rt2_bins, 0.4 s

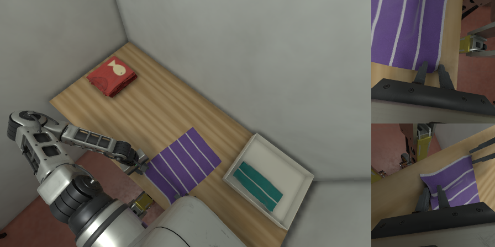R 195 -3 808, -9 60 -80, 26 79 56, 20. L 189 212 805, -3 -39 -92, -99 15 -3, 28. Base. Camera 224 61 1653, 31 16 -94, 63 -77 8

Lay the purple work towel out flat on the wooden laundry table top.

0 127 117 132 127 128 128 208 124 129 135 131 142 128 190 128 128 128
